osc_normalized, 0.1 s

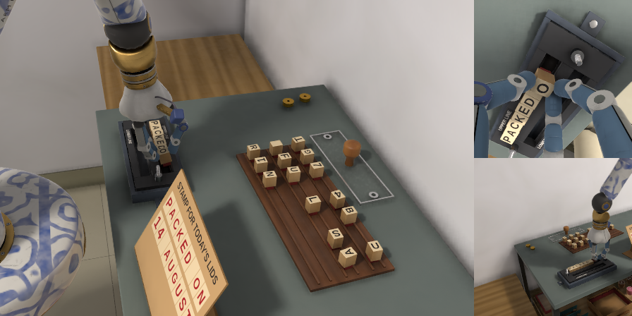R 373 224 865, 12 -1 -99, -99 2 -12, 16, tips 0 -28 147, 7 5 148, -9 6 147. Base. Camera 270 -631 1499, 23 76 -61, 96 -27 3

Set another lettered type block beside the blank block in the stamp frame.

[0.002, 0.008, -0.011, -0.005, 0.028, -0.007, 0.98, 0.000, 0.000, 0.000, 0.000, 0.000, 0.000, 0.000, 0.000, 0.000, 0.000, 0.000, 0.000]
